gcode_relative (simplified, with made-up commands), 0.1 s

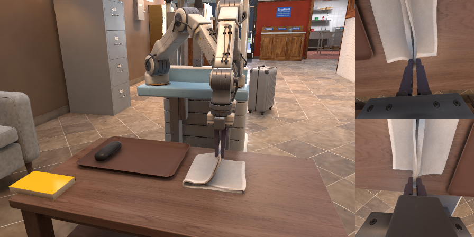R 588 194 126, -5 1 -100, 0 -100 -1, 8. L 753 198 124, 0 0 -100, 0 100 0, 7. Camera 1528 287 500, -91 -27 -31, -28 96 -2

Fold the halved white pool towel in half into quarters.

T1 G91 G1 X0.0 Y0.0 Z0.0 A0.0 B0.0 C0.0 S5.2
T2 G91 G1 X0.0 Y0.0 Z0.0 A0.0 B0.0 C0.0 S6.3
